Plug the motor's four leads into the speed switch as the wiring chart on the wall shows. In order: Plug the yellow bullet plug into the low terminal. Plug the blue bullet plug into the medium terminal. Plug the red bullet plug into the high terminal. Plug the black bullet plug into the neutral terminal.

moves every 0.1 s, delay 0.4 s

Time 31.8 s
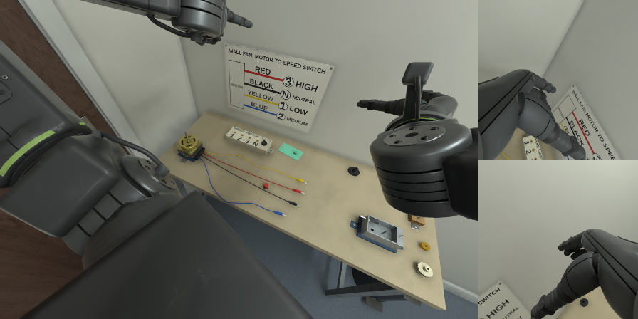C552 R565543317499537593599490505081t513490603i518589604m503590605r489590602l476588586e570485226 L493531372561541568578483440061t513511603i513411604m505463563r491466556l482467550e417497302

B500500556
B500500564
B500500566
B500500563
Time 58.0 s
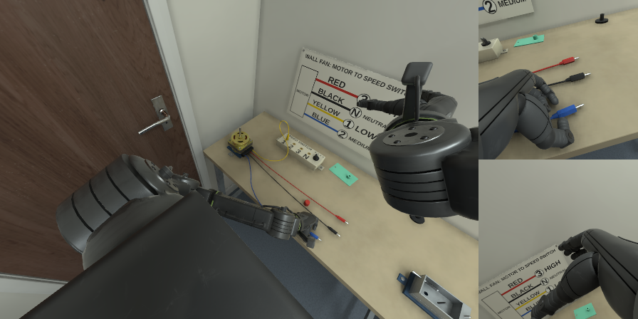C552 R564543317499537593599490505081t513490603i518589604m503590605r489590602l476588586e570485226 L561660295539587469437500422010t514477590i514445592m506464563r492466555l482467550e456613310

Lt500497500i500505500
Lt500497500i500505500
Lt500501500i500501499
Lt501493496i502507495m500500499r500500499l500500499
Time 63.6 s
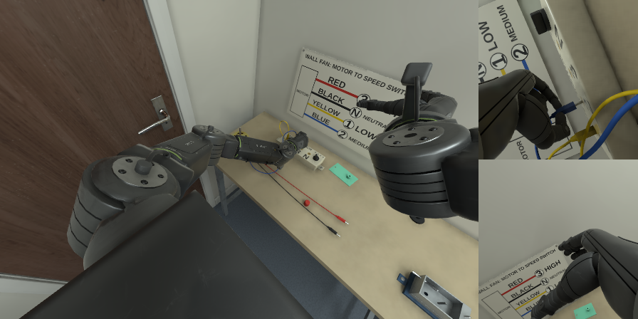C552 R564543317499537593599490505081t513490603i518589604m503590605r489590602l476588586e570485225 L562644394502538593400506499002t513472590i516454592m506462553r492463546l482465542e476591334

Lt505481488i504518485
Lt505480487i505519484
hold
Lt504483490i504517487
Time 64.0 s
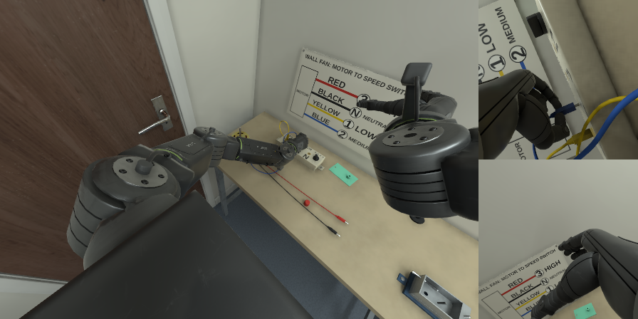C552 R564543317499537593599490505081t513490603i518589604m503590605r489590602l476588586e570485226 L562645394502537593400506499001t513472590i516454592m506462553r492463546l482465542e476591334

Lt502492496i502508495
L500500499t500501500i501500500
L500499499t500502500i500499500
Lt500503500i499498500
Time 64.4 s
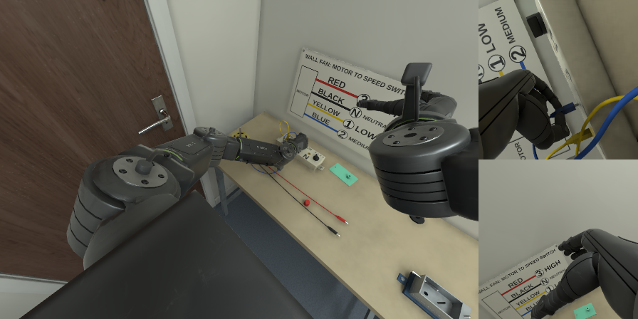C552 R564543317499537593599490505081t513490603i518589604m503590605r489590602l476588586e570485226 L562645394502538593400506499001t513471590i516454592m506462553r492463546l482465542e477591334

L499493499t500503500i499497500
L498488499t500503500i499497500
L498488498t500501500i499496499m500501501r500501501l500501501
Lt501499500m500501505r500503503l501502502
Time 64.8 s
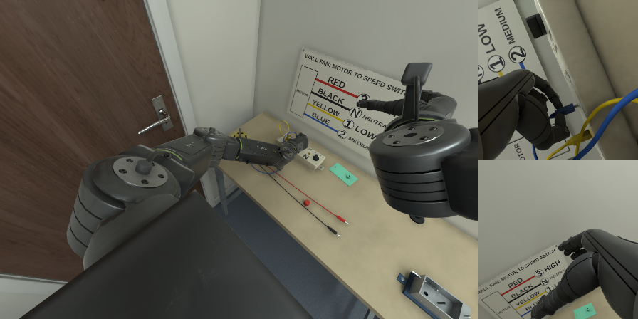C552 R564543317499537593599490505081t513490603i518589604m503590605r489590602l476588586e570485225 L562646393502538593400506499004t513473590i516453592m506462553r492463546l482465542e476591333

Lt501498501m500502506r500501504l500501504
Li500499500m500501506r500501506l501502504
Lt501499500m499500505l500501505
Lr500501504
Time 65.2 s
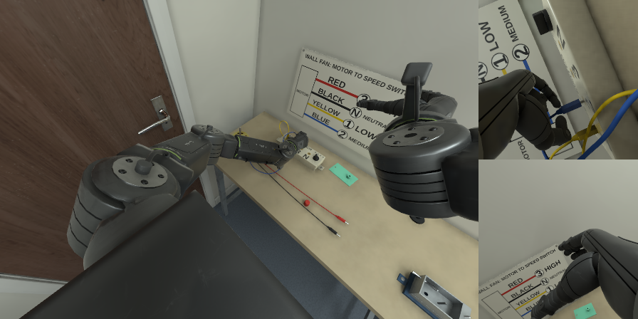C552 R564543317499537593599490505081t513490603i518589604m503590605r489590602l476588586e570485225 L562643393502538593400506499007t513475590i515449591m506463554r492465548l482466543e474590334

Lt501496500i500504501m500500503r500501503l500500503
L499499499
Lt500496500i500505500m500500501
Lt500497500i501506499
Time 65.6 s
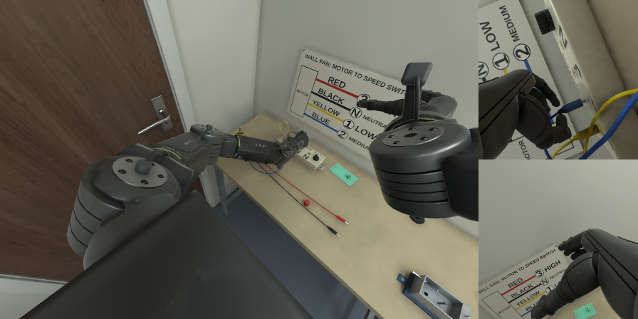C552 R564543317499537593599490505081t513490603i518589604m503590605r489590602l476588586e570485225 L562643393502538593400506499006t514474590i515448591m505463561r492466553l482467549e474590334

L500500499t500497500i501506499
hold
Lt501498498i501503498m500500499
Lt501497497m500500498r500499498l500500498
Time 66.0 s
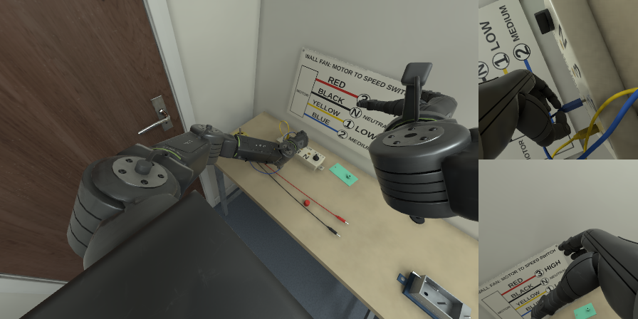C552 R564543317499537593599490505081t513490603i518589604m503590605r489590602l476588586e570485225 L561643393502538593400506499000t515470590i515453592m505464562r492467555l482467550e474590334

Lt501495497i501505497r500500498
Lt501494497i501506497m500500497r500500498
Lt501493497r500500498l500499498
Li501507497m500500498
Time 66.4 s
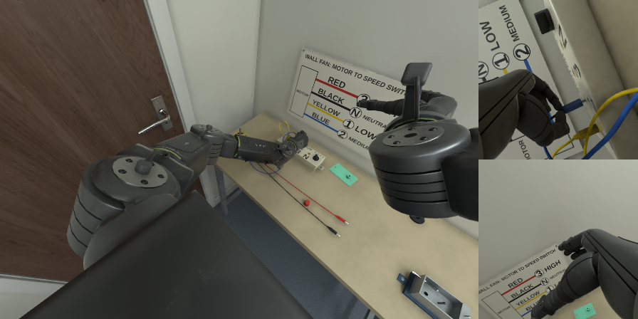C552 R564543317499537593599490505081t513490603i518589604m503590605r489590602l476588586e570485226 L562643394502538593400506499000t514469590i516455592m505464562r492466555l482467550e474590335

Lt501492496i501508496m500500498r500499498
hold
L499502499t501491495i500509494m500500498r500499498l500500499
L499505499t501490495i500510494l500500498
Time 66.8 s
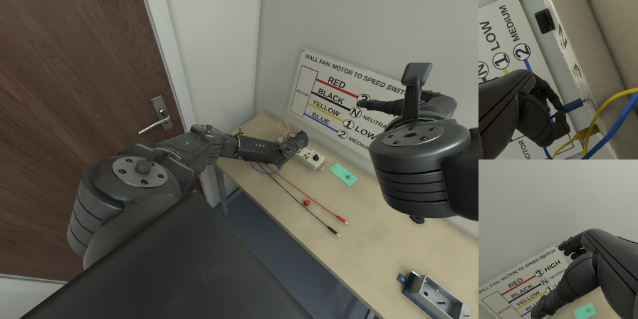C552 R564543317499537593599490505081t513490603i518589604m503590605r489590602l476588586e570485226 L562643394502538593400506499000t515469590i517454592m505463559r492466552l482467547e475590335

L498508499500500501500
L498511499t501488494i498511493m500499499r500500499
L498511499
L498512499t504488493i503512492m500499498r499499499l501499499
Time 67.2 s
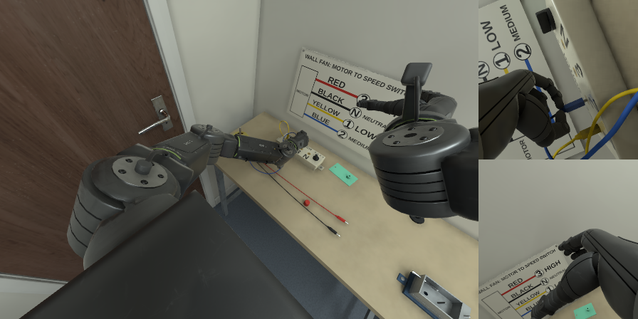C552 R564543317499537593599490505081t513490603i518589604m503590605r489590602l476588586e570485226 L562642394502537593400506499000t515470591i520455592m505463557r492465550l482466546e475590335

L499510500
L498507500t504487492i503514491r500499499l500499499
L499504500
L499501499t504486492i503515490m500500499r500500499l500500499
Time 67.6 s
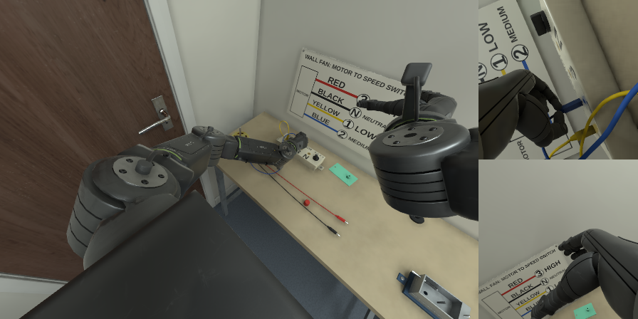C552 R565543317499537593599490505081t513490603i518589604m503590605r489590602l476588586e570485226 L562644394501537593400506499000t512468590i516455592m505462555r492465549l482466545e476591334

L500497499
L500496499
hold
hold
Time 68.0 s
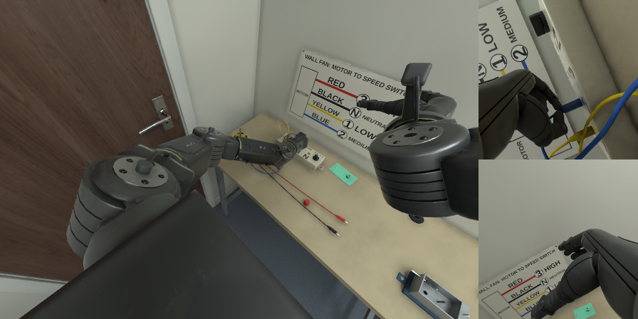C552 R565543317499537593599490505081t513490603i518589604m503590605r489590602l476588586e570485227 L562644394501537593400505499000t512468590i516455592m505462554r492464548l482465544e476591334

Lt504485491i503515489m500500499r500499499
hold
hold
L500497497t503486492i503514490
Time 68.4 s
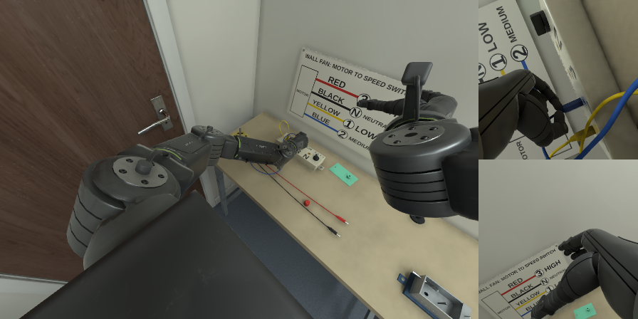C552 R564543317499537593599490505081t513490603i518589604m503590605r489590602l476588586e570485225 L561644393501538593400505499000t514468590i516455592m505462553r491464548l482465543e475591334

Lt502494496i501505495m500501503r500500501l500500501
L500497496t501506500i499492498m500502506r500502505l500501503
L500497495t500512501i498486499m500501506l501502506
L500494492498499499500t499514502i498485501m500500504l500501503
L499491488495498498500t500509501i499491501m500500502l500500502e496494505
L500485483490496495500t500503499m500500504r500500502l500500501e492490507
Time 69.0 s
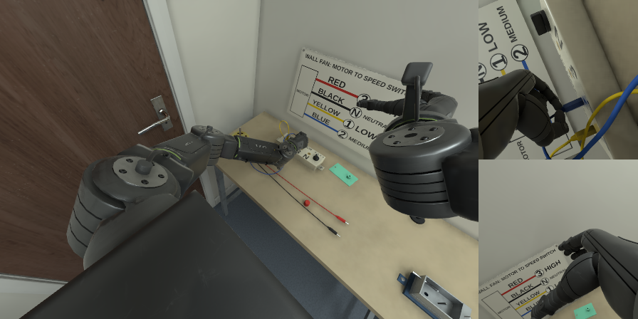C552 R564543317499537593599490505081t513490603i518589604m503590605r489590602l476588586e570485225 L561644393501537593400505499000t514468590i516455592m505463554r492464548l482465544e474591334

L500479478485494493500
L500475470479493491500l500500501
L502473465475491490500r500500501l500500501
L507480457473490488500r500500501
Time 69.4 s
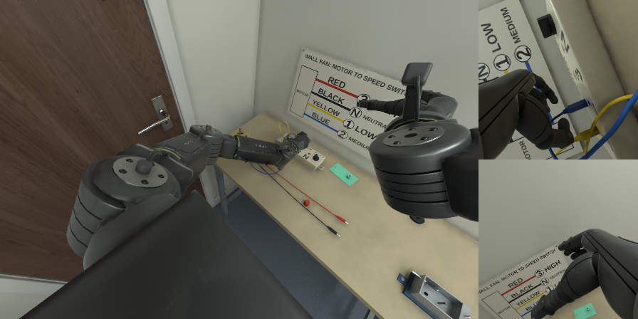C552 R564543317499537593599490505081t513490603i518589604m503590605r489590602l476588586e570485225 L562642391501540592400507498016t514481591i514441591m505464559r492465552l482467548e473589335

L514490450471490488500l501500501
L519500444470489487500r500501501
L522505441470489487500e516512492
L523509440471489487500
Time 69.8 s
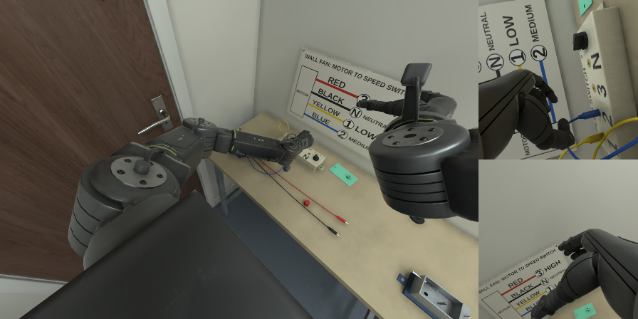C552 R564543317499537593599490505081t513490603i518589604m503590605r489590602l476588586e570485225 L562635382499560580402515487016t514481590i514440591m505464562r492465554l482467549e469586338

L523510439471490488500
L523510439471490488500
L523511440470490487500
L523511440470489487500e516521480
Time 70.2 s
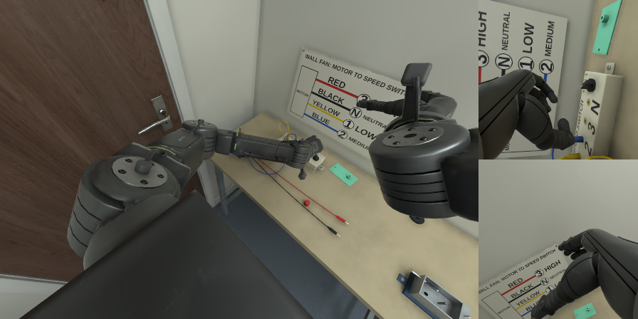C552 R564543317499537593599490505081t513490603i518589604m503590605r489590602l476588586e570485225 L568636364501583556407522469016t514481590i514440591m505464562r492466555l482467550e472589335

L522512440471489487500e515521479
L522512440471489487500
L522513440471490487500
L522515442471490487500
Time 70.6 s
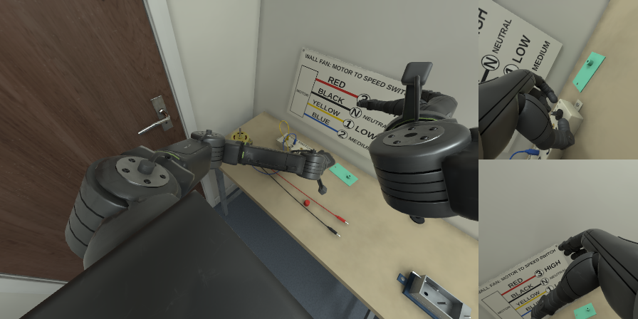C552 R564543317499537593599490505081t513490603i518589604m503590605r489590602l476588586e570485225 L576640343509596527415521452016t514481590i514440591m505464562r492466555l482467550e477596330

L520519446471490487500
L515526458474491489500
L509532472478492491500
L504531486485494493500
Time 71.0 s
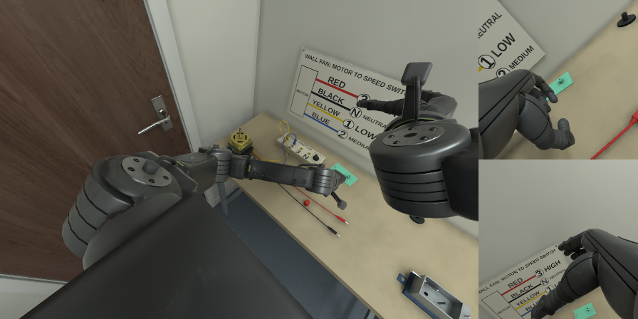C552 R564543317499537593599490505081t513490603i518589604m503590605r489590602l476588586e570485225 L583644323521598497424514436016t514481590i514440591m505464562r492466555l482467550e481603322

L501525493490496495500
L499516498
L499507499497499498500
L499502499
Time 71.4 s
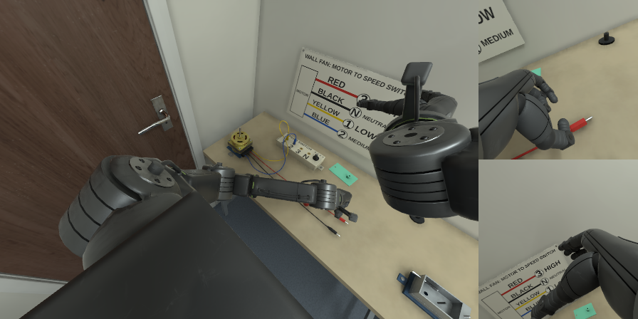C552 R564543317499537593599490505081t513490603i518589604m503590605r489590602l476588586e570485226 L589652310534590472432503426016t514481590i514440591m505464562r492466555l482467550e482610313

hold
hold
L499504500501499500500t500497500i500503500
L499508500t500495500i500505500e502500499
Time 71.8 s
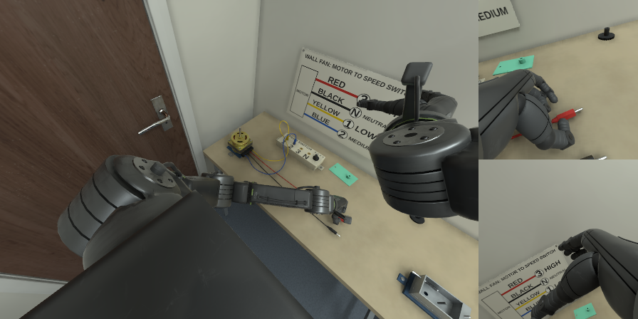C552 R564543317499537593599490505081t513490603i518589604m503590605r489590602l476588586e570485226 L589658309538587467434500425016t514481590i514440591m505464562r492466555l482467550e481611311

L499510500
L499509500i500505500
L499506499i500505500
Lt500499500
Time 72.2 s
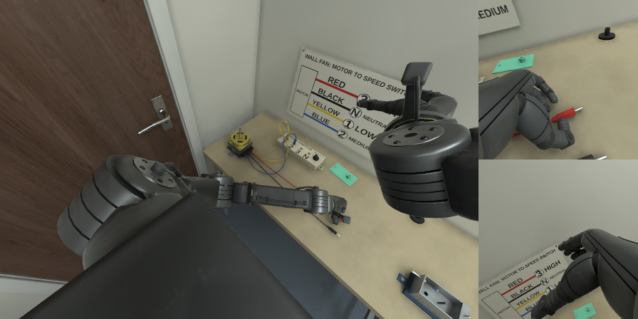C552 R564543317499537593599490505081t513490603i518589604m503590605r489590602l476588586e570485226 L589659309538587468435500424013t514479590i514443591m505464562r492466555l482467550e481612310

Lt500498500i500505500
Lt500497500i500505500
L500500500t500497500i500505500
Lt500497500i500505500
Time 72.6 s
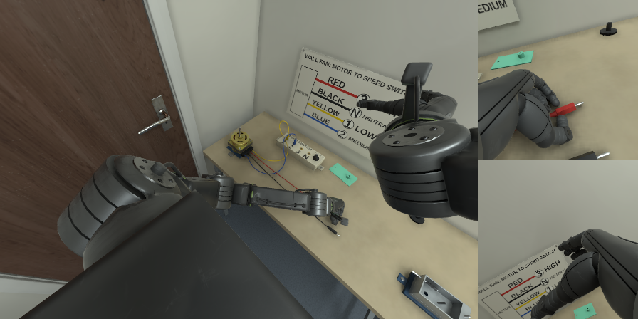C552 R564543317499537593599490505081t513490603i518589604m503590605r489590602l476588586e570485226 L589661309538587468435500424007t514475590i515448592m505464562r492466555l482467550e482612310

Lt501498499i501504498
L500499499t501489494i502511492m500500498r500500498l500500498
L500496499t502481488i504517486m500500497
L500490499t502480487i503518486r500500497
L500479499502500501500t503482490i501516490m500500497l501500498
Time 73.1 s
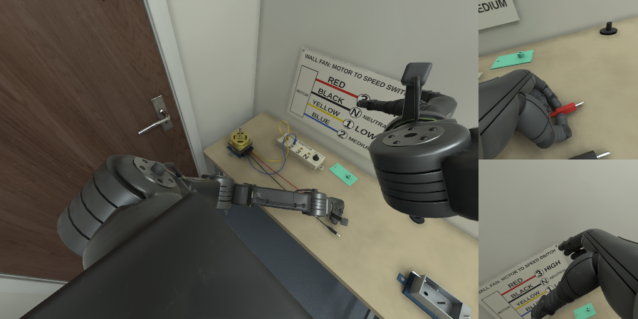C552 R564543317499537593599490505081t513490603i518589604m503590605r489590602l476588586e570485226 L589661309538587468435501424002t514473591i515453592m505464562r492466555l482467550e482612310

L499466499505502503500t503488494i502512494m500500497r500500498
L500450500511504505500t502491496i501509495r500500498l501500498
L499440503516506507500t502490495i502510494m500500497r500500498l500500498e510481523
L498446514521508509500t502487493i503512492r500500498
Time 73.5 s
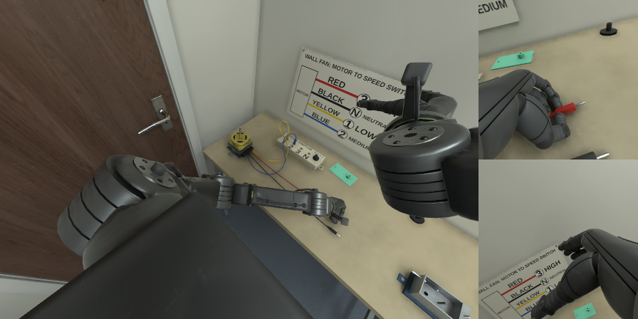C552 R564543317499537593599490505081t513490603i518589604m503590605r489590602l476588586e570485226 L589660309538587468435501424000t514472590i516454591m505464560r492466553l482467548e482612311

L496460525525509512500t502485491i502514490m500500497r500500498l500500498
L494473534528510513500t503483490i504516488r500500498
L493479539530511514500t503481488i504517486m500499498r500499498
L493482540530511514500t502485492i503514490l500499499
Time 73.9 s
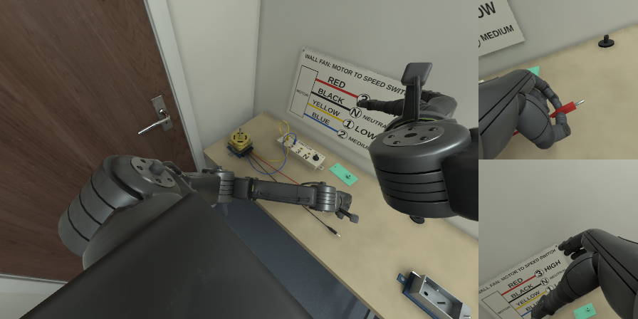C552 R564543317499537593599490505081t513490603i518589604m503590605r489590602l476588586e570485226 L588645310532592478432506427000t514472590i516454592m505464556r492467551l483467546e484607317

L493484540530511514500t501490495i502510494m500499498l500499499
L492484540530511513500t501491495i502509494m500499499r500499499
L492485540530511513500l500499499e502477518
L491487543530511513500
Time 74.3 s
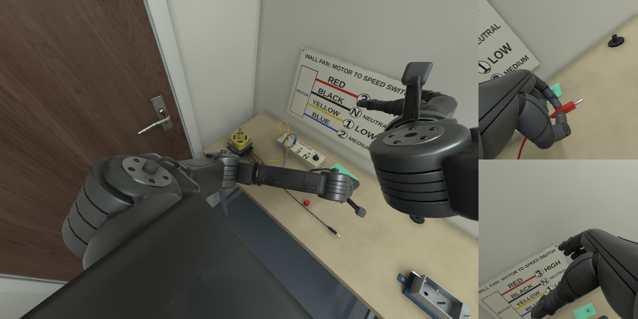C552 R564543317499537593599490505081t513490603i518589604m503590605r489590602l476588586e570485225 L586636322518598504423517439000t515471590i516454592m505463554r492466548l482467544e486599324

L489490546530511514500
L485497554530511514500r499499499
L481504561530511514500
L478509567530511513500e483487513
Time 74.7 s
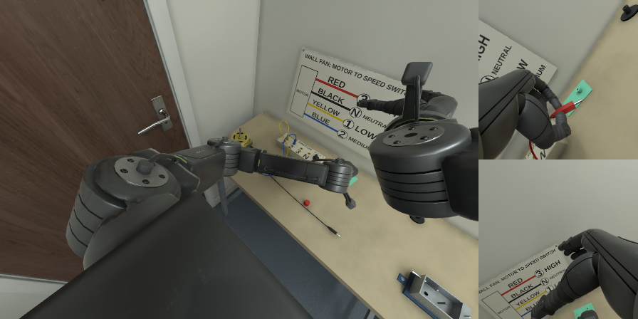C552 R564543317499537593599490505081t513490603i518589604m503590605r489590602l476588586e570485225 L584631336506593536413522456001t515472590i516454592m505462552r492465547l482466543e487592330

L476511570529511513500t502488495i503511493r500499500e483488512
L475511570529511513500t502486493i503513491e484491509
L476513567528510513500t502484491i503515489e488495505
L480517555525509511500t502482489i504517487e495501500
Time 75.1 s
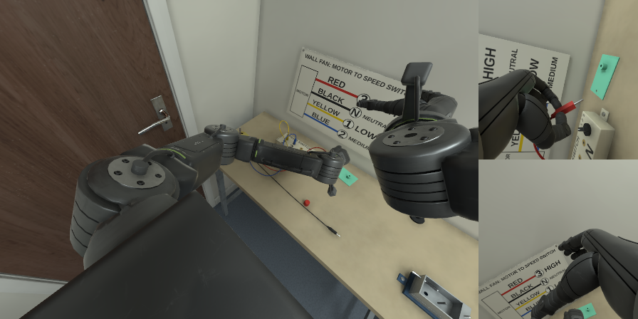C552 R564543317499537593599490505081t513490603i518589604m503590605r489590602l476588586e570485225 L579630355499577564405520475001t515472590i516454592m505462552r491464547l482465543e483587335

L485522540521508509500t503480488i505518486e501506496
L491523522514506506500t503480487i504519484
L495519509509503504500
L498512501t503480487
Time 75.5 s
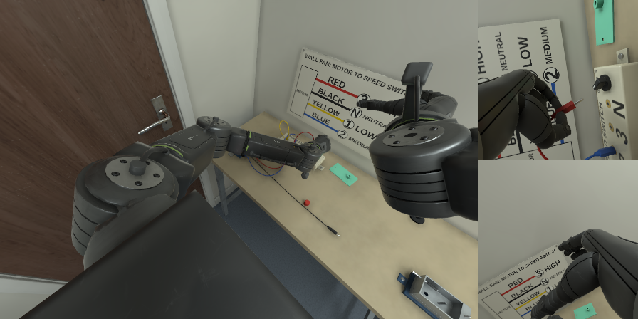C552 R564543317499537593599490505081t513490603i518589604m503590605r489590602l476588586e570485225 L571633378499552585401511491001t515472590i516454592m505462552r492464547l482465543e479585337

Lt502484491i504516488
L500501498t501489494i502512492m500500499r500499499l500499499
L500500499t501491496i502510494
hold
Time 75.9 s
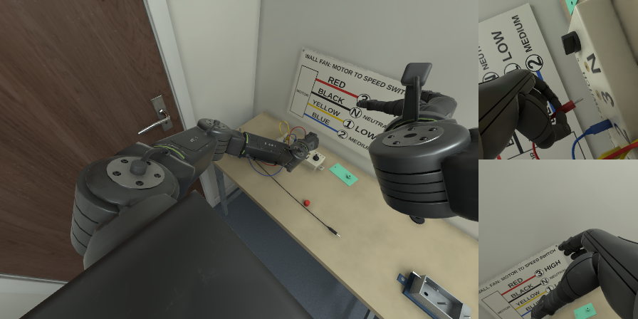C552 R564543317499537593599490505081t513490603i518589604m503590605r489590602l476588586e570485225 L568640387501538593400505499001t515471590i516454592m505462552r492464547l482465543e480588335

Lm500500501l500500501
hold
hold
L499500499
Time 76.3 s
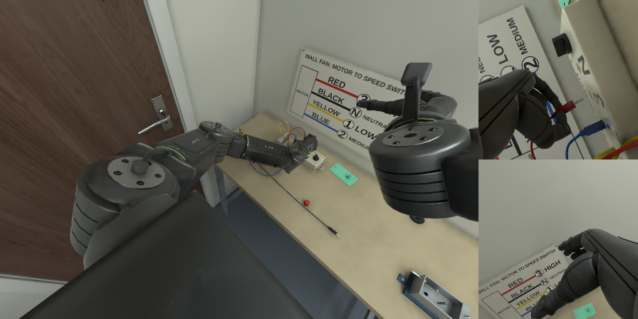C552 R564543317499537593599490505081t513490603i518589604m503590605r489590602l476588586e570485225 L568641387501537593400505499001t515472590i516454592m505462552r492463546l481464542e480588335

L499501499
L499503499
L499504499
L499506499
L500506498
L500505497
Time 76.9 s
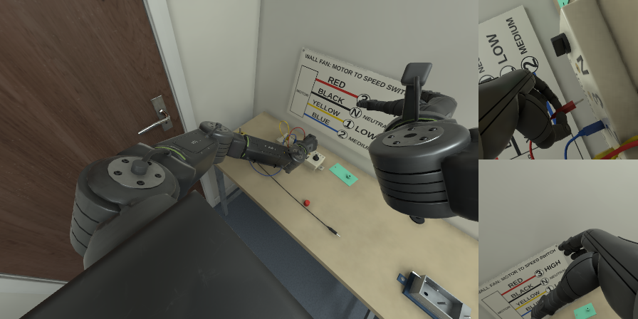C552 R564543317499537593599490505081t513490603i518589604m503590605r489590602l476588586e570485225 L568641387501537593400505499001t515472590i516454592m505462553r492463546l481464543e480588334

L501504496
L502503496
L502503496
L501504496t502489495i503511493r500501501
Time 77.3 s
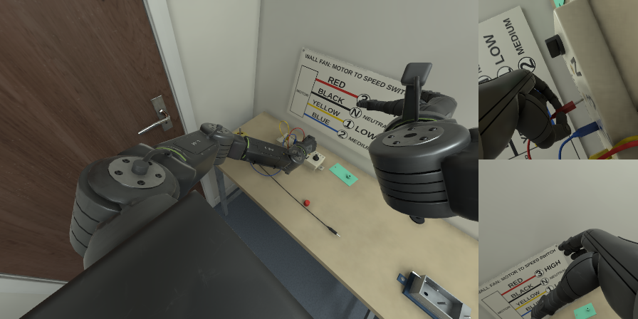C552 R564543317499537593599490505081t513490603i518589604m503590605r489590602l476588586e570485225 L568643387500537593400505499001t515472590i516454592m505462553r492463546l481464543e481589334

L500505497t503486492i503513490
L500505498t503484491i503515489
Lt504482489i504517487
L500502499t504480487i504519485
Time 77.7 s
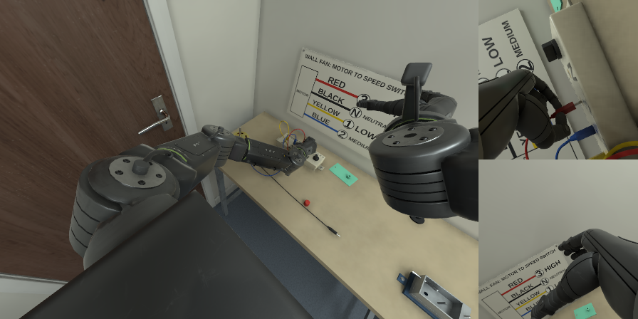C552 R564543317499537593599490505081t513490603i518589604m503590605r489590602l476588586e570485226 L569644387501537593400505499001t514472590i516454592m505462553r492463546l481464543e482590333

Lt504479487i504519484
Li505519484
hold
Lt503487493i503513491
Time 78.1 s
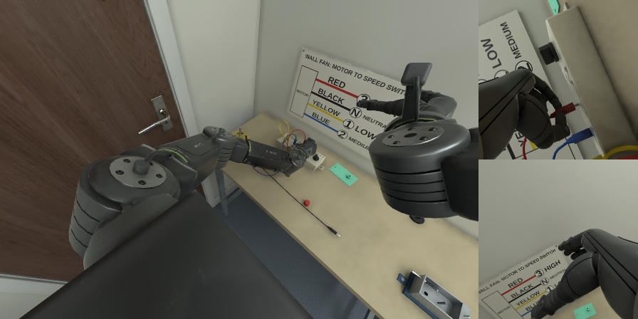C552 R564543317499537593599490505081t513490603i518589604m503590605r489590602l476588586e570485226 L569646386500537593400505499001t514472590i516454592m505462553r492464547l481464543e482591333

Lt501498499i501503499
L500500498t500501500i500499500
Lt500502500i500498500
L499497499t501502500i500497500
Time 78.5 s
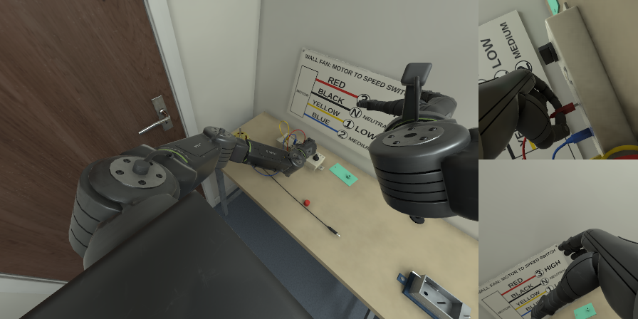C552 R564543317499537593599490505081t513490603i518589604m503590605r489590602l476588586e570485226 L569646387500537593400505499001t513472590i515454592m505462553r492464547l481464543e482591333

L499491499t501503500i500497500
L498487499t500503500i500497500
Lt500501500i499496500m500501504r500502502l501502502
Lt500499500m500502506r500502505l501503503
